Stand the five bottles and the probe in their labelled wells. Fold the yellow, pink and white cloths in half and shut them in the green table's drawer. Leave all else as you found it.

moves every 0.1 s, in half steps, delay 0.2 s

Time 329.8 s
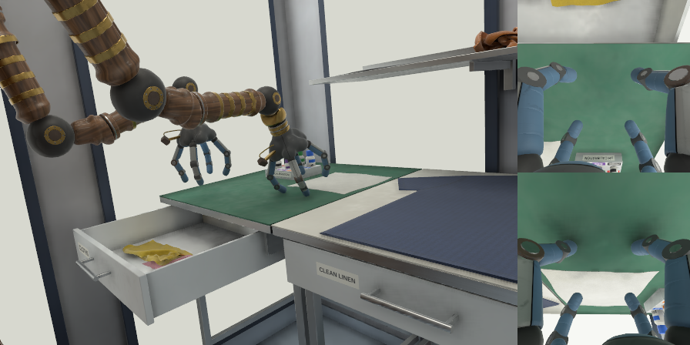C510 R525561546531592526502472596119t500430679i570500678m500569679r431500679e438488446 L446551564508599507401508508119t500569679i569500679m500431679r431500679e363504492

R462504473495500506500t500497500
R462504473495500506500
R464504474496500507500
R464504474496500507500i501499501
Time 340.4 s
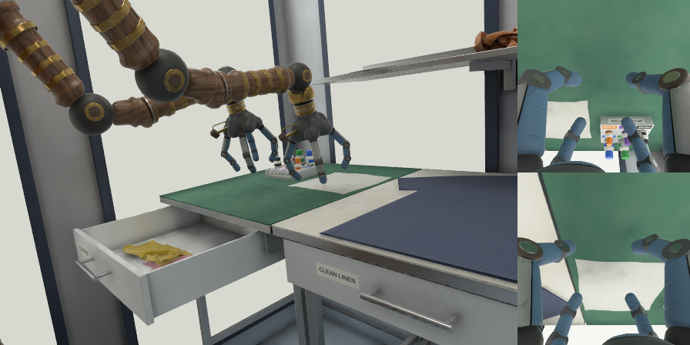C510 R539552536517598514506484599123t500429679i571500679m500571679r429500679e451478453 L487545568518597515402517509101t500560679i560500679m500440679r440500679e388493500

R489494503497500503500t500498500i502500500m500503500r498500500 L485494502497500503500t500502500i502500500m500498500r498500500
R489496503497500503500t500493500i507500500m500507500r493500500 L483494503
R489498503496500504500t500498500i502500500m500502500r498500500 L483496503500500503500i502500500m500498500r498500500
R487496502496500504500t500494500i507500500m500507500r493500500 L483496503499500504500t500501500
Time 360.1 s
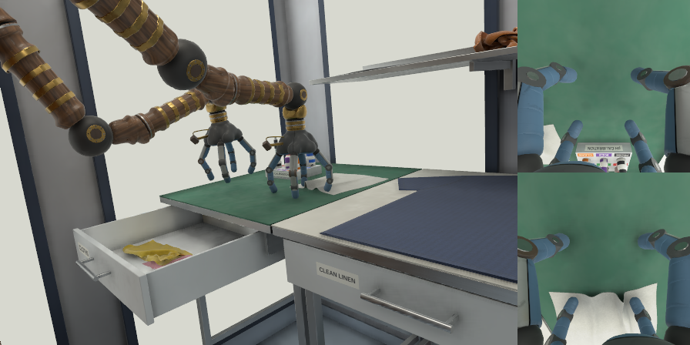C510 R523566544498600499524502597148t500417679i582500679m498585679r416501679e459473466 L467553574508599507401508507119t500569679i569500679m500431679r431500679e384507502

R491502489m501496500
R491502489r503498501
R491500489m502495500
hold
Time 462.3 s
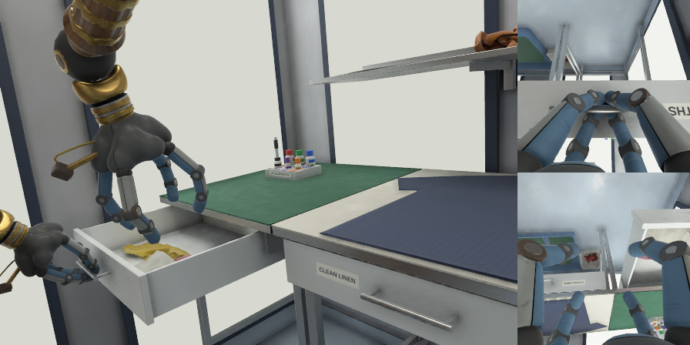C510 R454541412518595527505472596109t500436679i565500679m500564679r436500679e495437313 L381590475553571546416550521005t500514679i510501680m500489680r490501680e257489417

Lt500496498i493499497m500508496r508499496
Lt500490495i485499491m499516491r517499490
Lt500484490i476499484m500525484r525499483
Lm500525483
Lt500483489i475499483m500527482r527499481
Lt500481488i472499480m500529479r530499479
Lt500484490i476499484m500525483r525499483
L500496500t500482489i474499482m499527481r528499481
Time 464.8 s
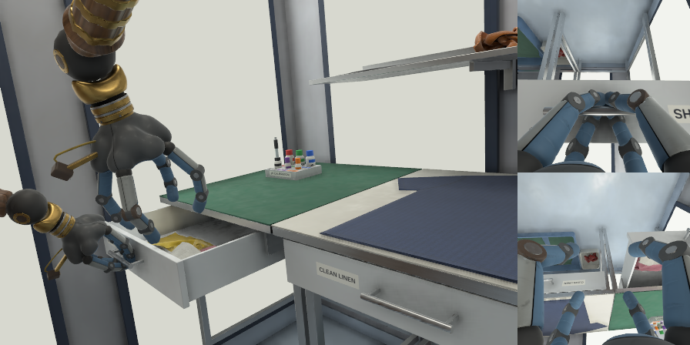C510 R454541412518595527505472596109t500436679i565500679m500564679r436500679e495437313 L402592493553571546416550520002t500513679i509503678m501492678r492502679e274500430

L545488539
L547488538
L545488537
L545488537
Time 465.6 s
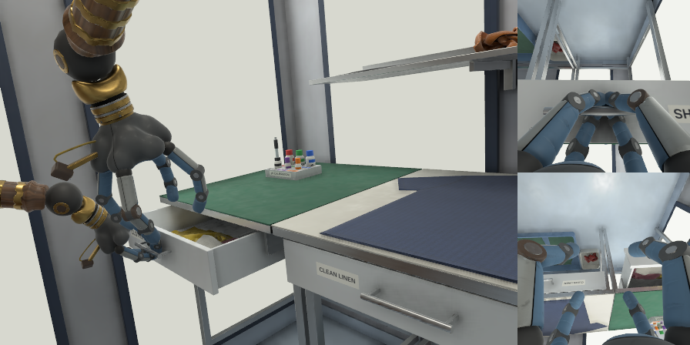C510 R454541412518595527505472596109t500436679i565500679m500564679r436500679e495437313 L416592506553571546416550520002t500513679i509503678m501492678r492502679e289505436

L545488537
L545488537
L545488537
L544488535
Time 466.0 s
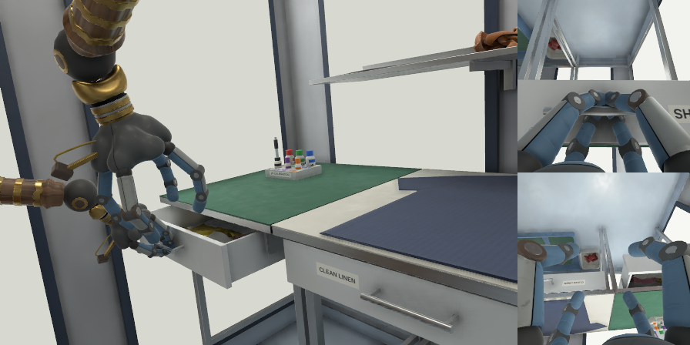C510 R454541412518595527505472596109t500436679i565500679m500564679r436500679e495437313 L424592512553571546416550520002t500513679i509503678m501492678r492502679e297507438

L541488532
L534488526
L526488519
L520488513
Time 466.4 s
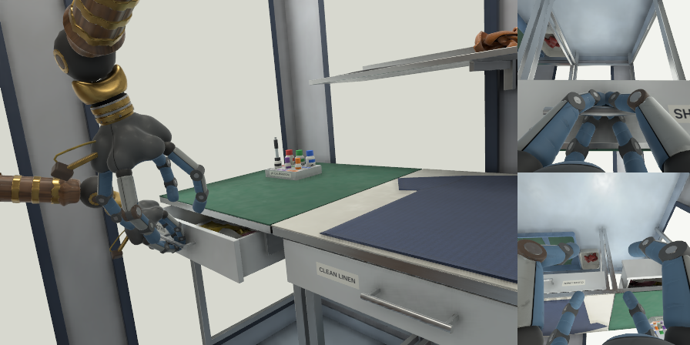C510 R454541412518595527505472596109t500436679i565500679m500564679r436500679e495437313 L430592517553571546416550520002t500513679i509503678m501492678r492502679e305508439

hold
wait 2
L514488508
L519488512
L523488516
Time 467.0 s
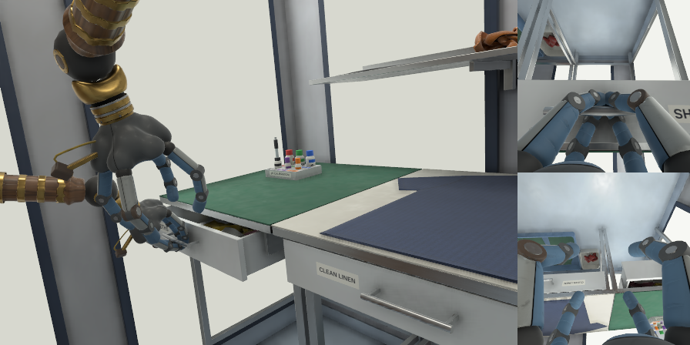C510 R454541412518595527505472596109t500436679i565500679m500564679r436500679e495437313 L431592518553571546416550520002t500513679i509503678m501492678r492502679e306508440

L528488520
L532488524
L534488526
L535488527
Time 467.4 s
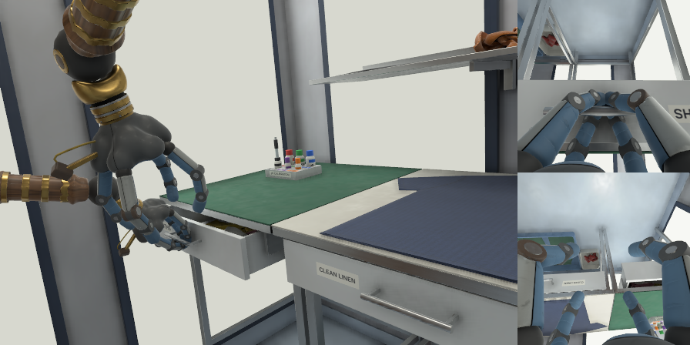C510 R454541412518595527505472596109t500436679i565500679m500564679r436500679e495437313 L434592520553571546416550520002t500513679i509503678m501492678r492502679e310508440

L535488527
L534488526
L531488523
L528488520
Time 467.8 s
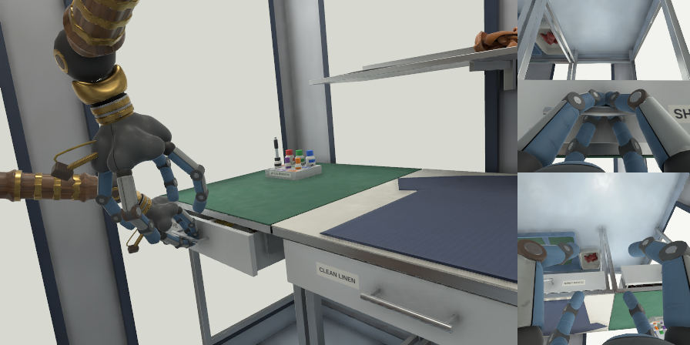C510 R454541412518595527505472596109t500436679i565500679m500564679r436500679e495437313 L438592525553571546416550520002t500513679i509503678m501492678r492502679e317509441

L525488517
L522488515
L522488515
L522488515
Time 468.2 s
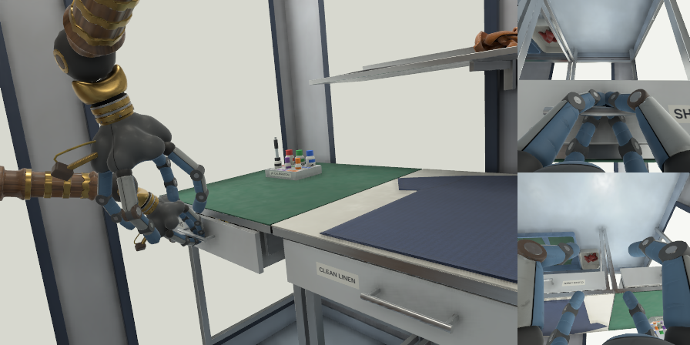C510 R454541412518595527505472596109t500436679i565500679m500564679r436500679e495437313 L442592527553571546416550520002t500513679i509503678m501492678r492502679e321509442

L522488515
L520488513
L519488512
hold
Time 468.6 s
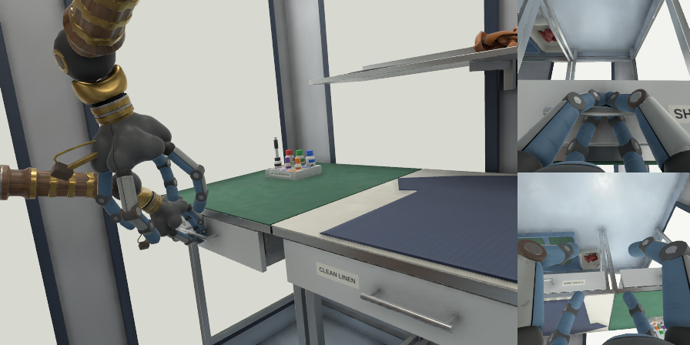C510 R454541412518595527505472596109t500436679i565500679m500564679r436500679e495437313 L443592529553571546416550520002t500513679i509503678m501492678r492502679e324508442

L516488509
hold
hold
hold
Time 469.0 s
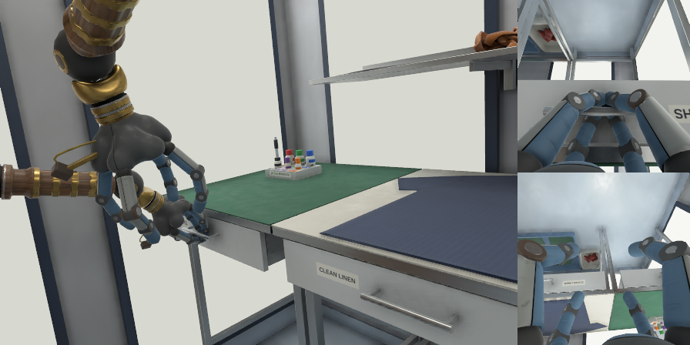C510 R454541412518595527505472596109t500436679i565500679m500564679r436500679e495437313 L444592530553571546416550520001t500514679i509503678m501492678r492503679e324508442

L513488507
Lr533497475
L512488505t500481489i476497483m499523483r525497482
L510488504t500492496i492497494m499507494r508497493
L507488501t500500499i504497500m499495500r495498499
L506488500t500500499i504497501m499494501r495498500
L503490500t500503500i506498501m499492502r493498501
L501492499t500501499m499492502
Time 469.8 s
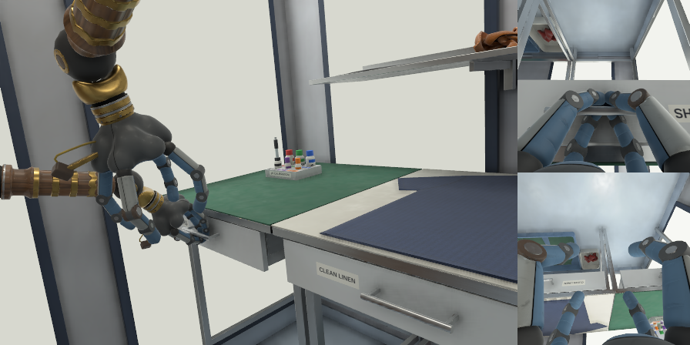C510 R454541412518595527505472596109t500436679i565500679m500564679r436500679e495437313 L444591529553571546416550521006t500516679i513502679m501490677r489502678e324508442

L497492497t500504499i505499499m499488502r490497501
L496494496t500501499i503499500m498489503r491496502
L496496496t500505499i505500500m498486503r487497502
L494498497m498487503r488497503
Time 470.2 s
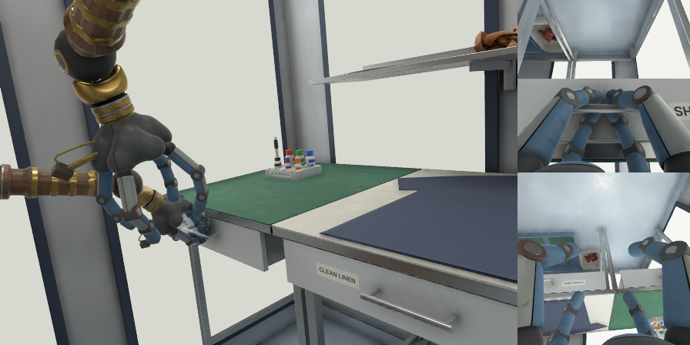C510 R454541412518595527505472596109t500436679i565500679m500564679r436500679e495437313 L444591528554571546416550521017t500520679i518500679m501483677r483501677e323508442

L494498497t500504500i505500500m498486502r487498502
L494498497t500503501i505500500m498487502r488498502
L496498499i505500500m499489502r489499502
L496498499t500502500m499491502r491499502
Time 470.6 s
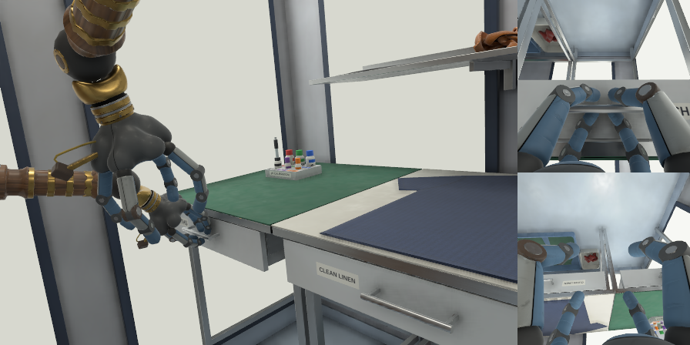C510 R454541412518595527505472596109t500436679i565500679m500564679r436500679e495437313 L443591527553571546416550521033t500524678i523500679m500472678r473499678e321509442

Lm499494502
Lt500501500m499496502r495500502
L500498500m499498501r497500501
Lm499499501r498500501
Lm499500501r499500501
Lm499501501r500499501
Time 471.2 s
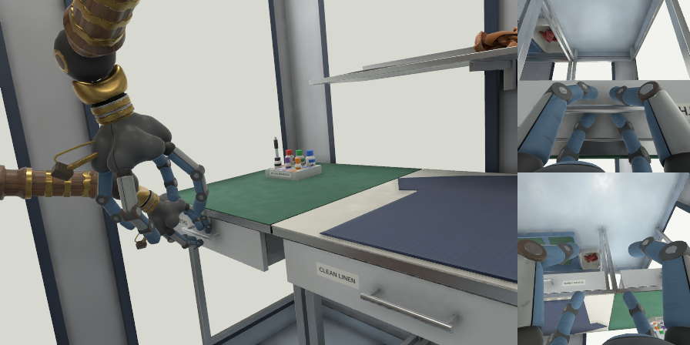C510 R454541412518595527505472596109t500436679i565500679m500564679r436500679e495437313 L442590527554571546416550521038t500527679i526500679m500469679r468500679e320509441

Lm499501501r501499501
L497498500m499502501r502499501
L494494497r503499500
L490490493m499502500r503499500
L487486491m501503499r503500499
L485482489
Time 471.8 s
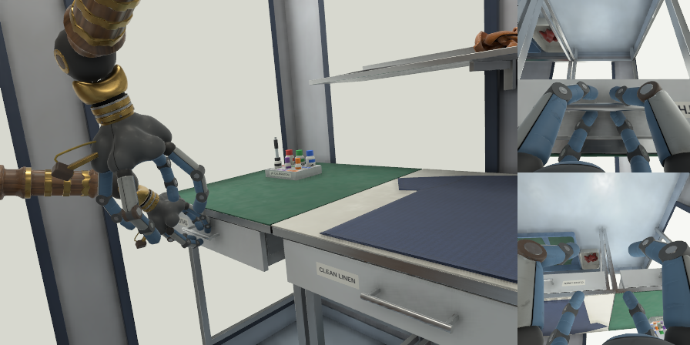C510 R454541412518595527505472596109t500436679i565500679m500564679r436500679e495437313 L441589526553571546416550521036t500527679i526500679m499471680r471499680e319509441

L484480488
L481478488m500501499
L480478487t500502500i502500500m500499499r499501499
L480476484e469498504
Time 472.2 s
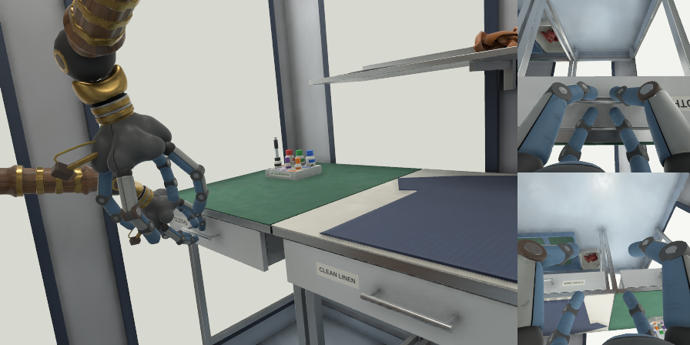C510 R454541412518595527505472596109t500436679i565500679m500564679r436500679e495437313 L438585524553571546416550521034t500527679i526500679m500473679r473499679e313509440

L477474481t500502500i503500500m500497500r497500500
L474472478t500502500i503500500m500497500r497500500
L471470478t500503500i503500500m500497500r497500500
L471468476t500504500i504500500m500496500r496500500
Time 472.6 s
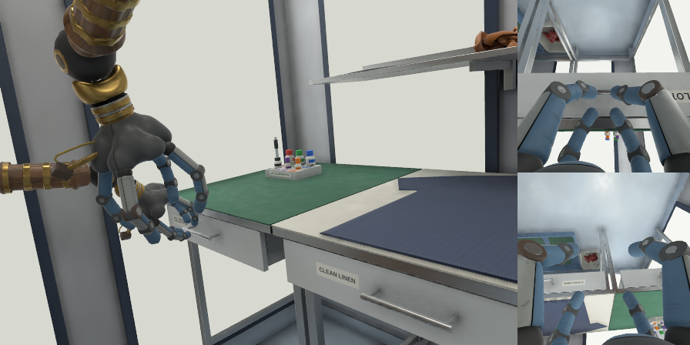C510 R454541412518595527505472596109t500436679i565500679m500564679r436500679e495437313 L433580519553571546416550521039t500529679i529500679m500471679r471500679e305508441

L471468476
L469468474t500505500i505500500m500495500r495500500
L468468476t500503500i503500500m500497500r497500500
L469468474t500505500i505500500m500495500r495500500
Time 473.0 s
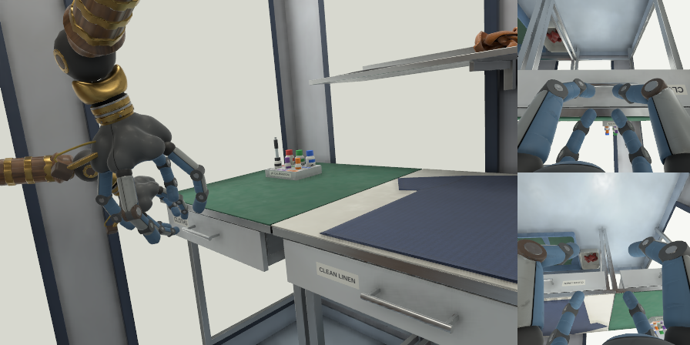C510 R454541412518595527505472596109t500436679i565500679m500564679r436500679e495437313 L427573514553571546416550521048t500534679i533500679m500467679r467500678e295506440

L471468476t500502500i503500500
L468468476t500505500i506500500m500494500r494500500
L469468474t500503500i503500500m500497500r497500500
L471468476t500506500i506500500m500494500r495500500
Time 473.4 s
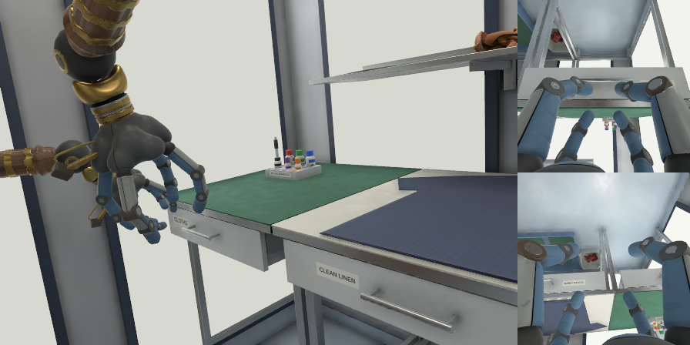C510 R454541412518595527505472596109t500436679i565500679m500564679r436500679e495437313 L421566508553571546416550521057t500539679i538500679m500462679r461500678e286504438

L471468476t500503500i503500500m500497500r497500500
L469468474t500505500i506500500m500494500r494500500
L468468476t500502500i503500500m500497500r497500500
L469468474t500505500i506500500m500494500r494500500
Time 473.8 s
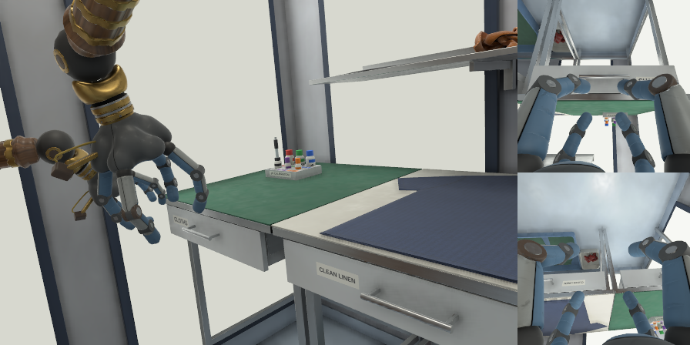C510 R454541412518595527505472596109t500436679i565500679m500564679r436500679e495437313 L414559503553571546416550521068t500544679i544500679m500456679r456500678e278502437

L471468476t500503500i503500500m500497500r497500500
L469468477t500506500i506500500m500494500r494500500
L468468476t500503500i503500500m500497500r497500500e465484500
L472472477t500505500i505500500m500495500r495500500
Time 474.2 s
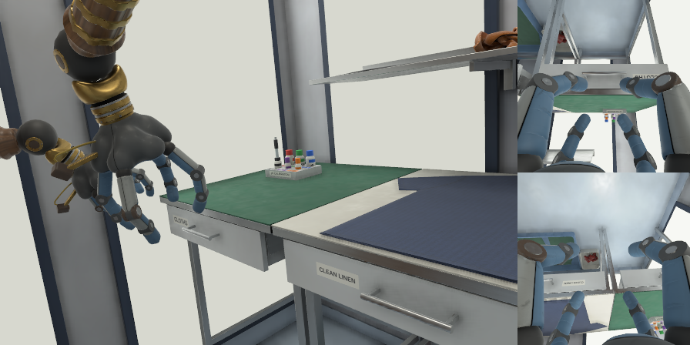C510 R454541412518595527505472596109t500436679i565500679m500564679r436500679e495437313 L408552497553571546416550521079t500549679i549500679m500451679r451500679e270498435

L477476481t500502500i503500500m500497500r497500500
L483484487t500503500i503500500m500497500r497500500
L488490492
L496494496
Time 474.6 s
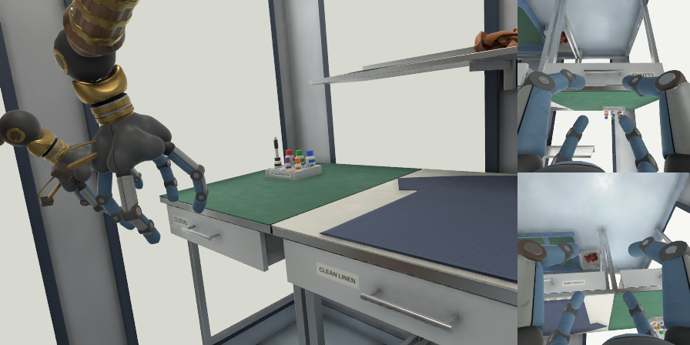C510 R454541412518595527505472596109t500436679i565500679m500564679r436500679e495437313 L403547493553571546416550521087t500553679i553500679m500446679r447500679e264495435

Lr499500500
hold
hold
hold
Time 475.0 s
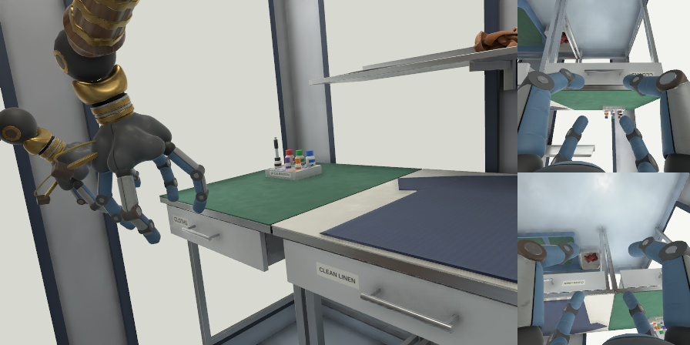C510 R454541412518595527505472596109t500436679i565500679m500564679r436500679e495437313 L402546493553571546416550521089t500555679i554500679m500446679r445500679e264495435

hold
hold
hold
hold
